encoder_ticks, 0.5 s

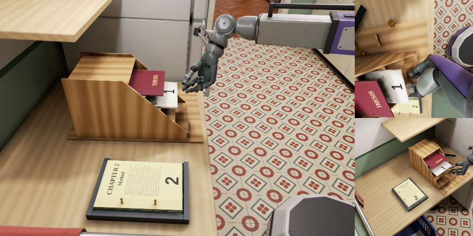R joints -1 84 170 31 -71 109, 774 147 135, 39 86 -34, -14 -31 -94, 17, tips 15 32 122, 24 64 123, 6 64 123, -8 32 78, -18 32 71. Torso joints 699. Base. Camera 530 846 576, 28 -73 -62, -92 -39 4
2033,3002,170,2406,1243,3285,17,15,32,122,24,64,123,6,64,123,-8,32,78,-18,32,71,699,0,0,2048

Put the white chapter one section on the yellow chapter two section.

2018,3001,210,2403,1252,3299,12,15,35,122,24,59,123,6,61,123,-8,32,78,-18,33,70,699,0,0,2048
